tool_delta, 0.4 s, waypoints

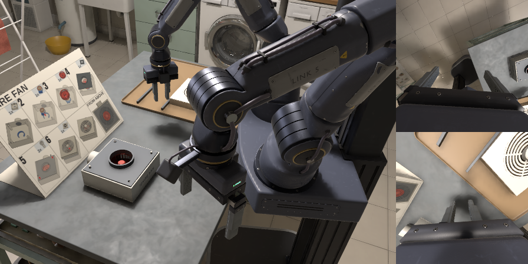R -105 691 1091, 0 100 -1, 93 0 38, 30. L 34 483 410, 0 100 0, -64 0 77, 110. Base. Camera 805, 2 61 79, 100 -4 0

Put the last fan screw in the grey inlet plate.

R586629501500501471500 L500500500500500500500 B500500500
